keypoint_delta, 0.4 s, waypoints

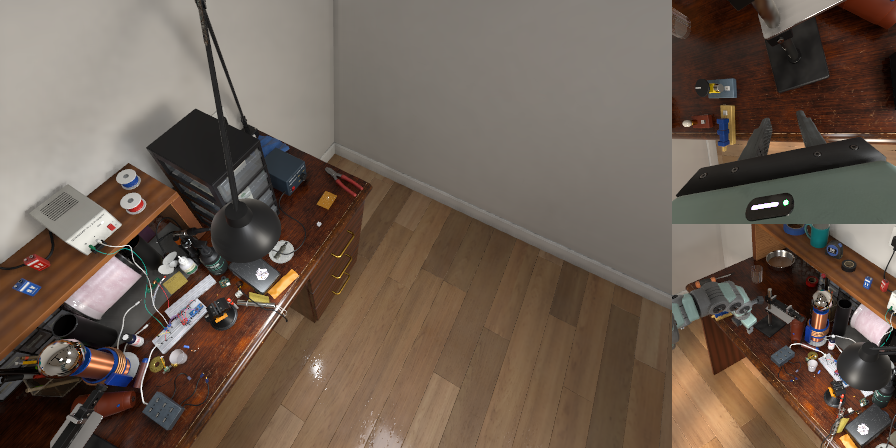R -510 920 -182, -35 93 -11, 39 25 88, 44. Base. Camera 979, 0 86 51, 100 0 0

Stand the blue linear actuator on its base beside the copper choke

R449489377509516544529498537 B500500500
